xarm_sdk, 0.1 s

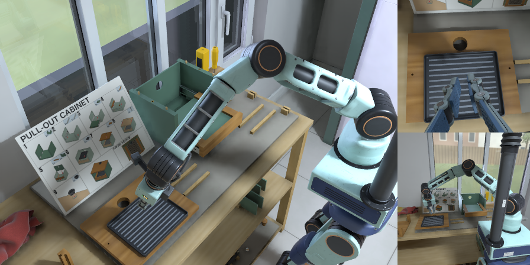R 446 495 156, 42 -6 -91, 18 -97 14, 15. Base. Camera -153 956 1119, 47 -56 -68, -76 -64 0
arm.set_servo_cartesian([445.8, 495.2, 155.8, 171.2, -23.3, 13.8])
arm.set_gripper_position(95)
base.move(0.0, 0.0, 0.0)

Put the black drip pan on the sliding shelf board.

arm.set_servo_cartesian([440.7, 546.5, 140.5, 177.2, -17.6, 6.7])
